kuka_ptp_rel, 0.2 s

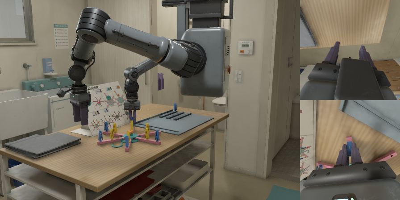R joints 94 48 -120 95 -64 1 29, 486 -318 61, 0 0 -100, -95 -30 0, 14. L joints 119 37 -127 104 -66 18 31, 495 235 207, 0 -1 -100, -85 53 0, 59. Torso joints 687. Base. Camera -199 1309 542, 32 -93 -20, -94 -33 -1

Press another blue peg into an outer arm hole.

R: PTP_REL {A1 -0.78, A2 -0.19, A3 -0.16, A4 -0.35, A5 0.65, A6 -0.42, A7 -0.36}
R: GRIP(0.0)
L: PTP_REL {A1 0.02, A2 0.04, A3 -0.01, A4 0.05, A5 -0.02, A6 -0.01, A7 0.00}
